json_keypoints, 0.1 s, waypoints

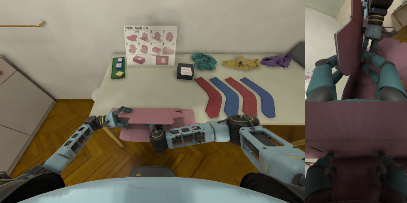R 422 -28 809, 79 -2 -61, 2 100 0, 99, tips 19 -58 131, 19 58 131, -19 58 131, -19 -58 131. L 412 122 855, 15 -97 17, -69 -22 -69, 32, tips 19 24 131, 19 -24 131, -19 -24 131, -19 24 131. Base. Head 0 54. Camera 122 0 1390, 58 0 -81, 0 -100 0
{"right": {"points": [327.1, -26.2, 881.9, 421.2, -87.7, 808.9, 423.6, 31.7, 809.0], "thumb": [18.5, -57.9, 131.3], "index": [18.6, 57.8, 131.4], "middle": [-18.6, 57.8, 130.9], "ring": [-18.6, -57.8, 130.9]}, "left": {"points": [394.8, 239.1, 835.2, 394.3, 116.4, 837.5, 430.2, 127.9, 873.3], "thumb": [18.5, 23.9, 131.1], "index": [18.6, -24.3, 130.7], "middle": [-18.6, -24.2, 131.1], "ring": [-18.6, 24.0, 131.3]}, "base": [0.0, 0.0, 0.000], "head": [-0.002, 0.950]}

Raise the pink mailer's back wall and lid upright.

{"right": {"points": [327.5, -26.3, 873.7, 421.1, -91.6, 800.1, 423.0, 35.8, 799.6], "thumb": [21.5, -57.8, 131.0], "index": [18.6, 65.6, 128.5], "middle": [-18.6, 58.1, 130.8], "ring": [-18.6, -58.1, 130.8]}, "left": {"points": [396.5, 239.6, 833.3, 396.0, 116.8, 835.4, 432.2, 128.4, 871.4], "thumb": [18.5, 23.6, 131.1], "index": [18.6, -24.2, 130.6], "middle": [-18.6, -20.6, 130.3], "ring": [-18.6, 23.5, 131.4]}, "base": [0.3, 0.3, 0.000]}
